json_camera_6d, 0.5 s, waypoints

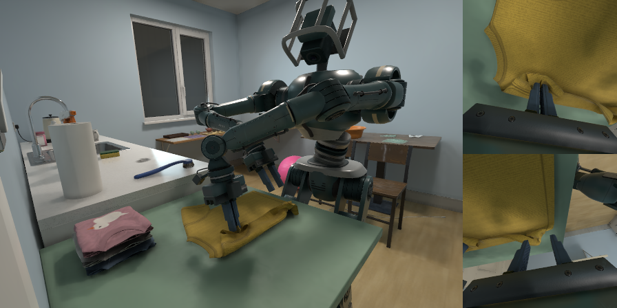R 142 102 724, 44 87 -23, 72 -19 67, 41. L 7 184 581, 24 97 4, 71 -20 67, 4. Base. Camera 1182, -5 -97 -23
{"right": {"position": [0.142, 0.102, 0.724], "rotation": [-0.536, 0.461, 0.707, 0.718, -0.191, 0.669], "gripper": 0.041}, "left": {"position": [0.007, 0.184, 0.581], "rotation": [-0.660, 0.133, 0.739, 0.713, -0.198, 0.672], "gripper": 0.004}, "base": [0.000, 0.000, 0.000]}

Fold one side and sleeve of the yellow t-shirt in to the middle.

{"right": {"position": [0.137, 0.087, 0.726], "rotation": [-0.581, 0.374, 0.723, 0.714, -0.192, 0.673], "gripper": 0.041}, "left": {"position": [0.007, 0.184, 0.581], "rotation": [-0.660, 0.132, 0.739, 0.713, -0.198, 0.672], "gripper": 0.006}, "base": [0.000, 0.000, 0.000]}
